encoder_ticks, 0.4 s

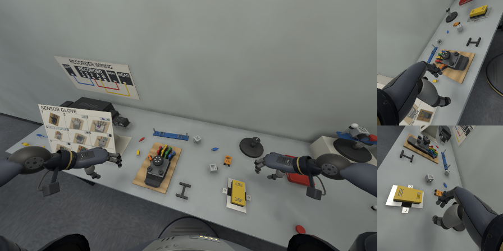R joints 61 97 -93 127 92 -28 -31, 340 -329 143, 0 0 -100, 64 77 -1, 30, tips 15 24 125, 24 70 125, 7 70 125, -10 40 66, -21 39 60. L joints 72 101 -96 130 96 -36 -31, 340 329 183, 0 0 -100, -64 77 0, 66, tips 15 -6 125, 24 -87 126, 6 -87 126, -10 -40 66, -21 -40 59. Torso joints 798. Base. Head 0 48. Camera 129 0 688, 67 0 -74, 0 -100 0
2738,3156,986,3496,3094,1728,1701,30,15,24,125,24,70,125,7,70,125,-10,40,66,-21,39,60,2862,3196,959,3529,3140,1640,1696,66,15,-6,125,24,-87,126,6,-87,126,-10,-40,66,-21,-40,59,798,0,0,2048,2048,2593

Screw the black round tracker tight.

done
